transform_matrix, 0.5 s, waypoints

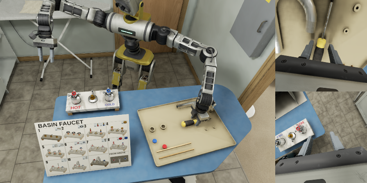R 498 -318 297, 46 12 -88, 24 -97 0, 52. L 376 566 35, -1 0 -100, 80 60 0, 45. Base. Camera 1108 427 1040, -61 -20 -76, -36 93 5
right matrix: 0.852 0.241 0.464 0.498 0.210 -0.970 0.119 -0.318 0.479 -0.004 -0.878 0.297; gripper: 0.052
left matrix: -0.605 0.797 -0.006 0.376 0.797 0.605 0.001 0.566 0.004 -0.004 -1.000 0.035; gripper: 0.045
base: 0.000 0.000 0.000

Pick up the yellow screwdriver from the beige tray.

left matrix: -0.605 0.796 -0.004 0.376 0.796 0.605 0.000 0.566 0.003 -0.003 -1.000 0.020
